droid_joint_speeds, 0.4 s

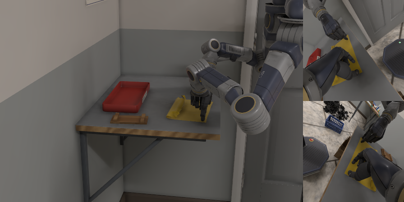R joints 76 43 -91 111 76 -84 -56, 347 -149 869, 0 0 -100, 5 100 0, 15, tips 15 26 125, 15 67 125, 6 44 74, -10 40 66, -22 39 59. L joints 50 51 -92 105 76 -69 -42, 363 42 867, 0 0 -100, 4 100 0, 15, tips 15 -26 124, 15 -67 126, 6 -44 74, -10 -40 66, -21 -39 59. Torso joints 587. Base. Camera 309 1471 1417, 17 -93 -33, -98 -18 0

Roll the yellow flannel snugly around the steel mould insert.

[0.01, -0.02, -0.03, -0.03, -0.02, 0.02, -0.04, 0.85, 0.000, 0.000, 0.000, 0.000, 0.000, 0.000, 0.000, 0.000, 0.000, 0.000, 0.000, 0.000, 0.000, 0.000, 0.000, 0.00, -0.02, -0.02, -0.04, -0.01, 0.01, -0.03, 0.85, 0.000, 0.000, 0.000, 0.001, 0.000, -0.003, 0.000, 0.000, 0.000, 0.000, 0.000, 0.000, 0.000, 0.000, 0.000, -0.001, 0.000, 0.000, 0.000]
